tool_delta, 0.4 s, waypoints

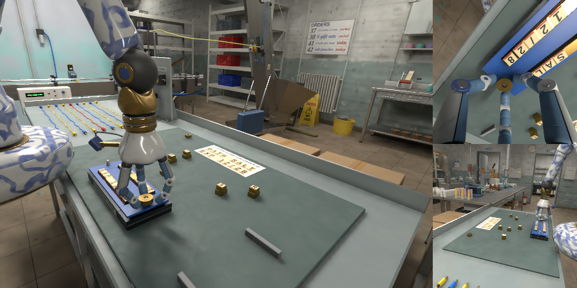R -136 282 418, 1 100 0, 53 0 85, 35, tips 0 -26 147, 22 13 146, -22 13 147. Base. Camera 346, 2 35 94, 100 -4 0

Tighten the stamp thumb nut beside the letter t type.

R500500501500501391501t500499500i500500500m500500500 B500500500
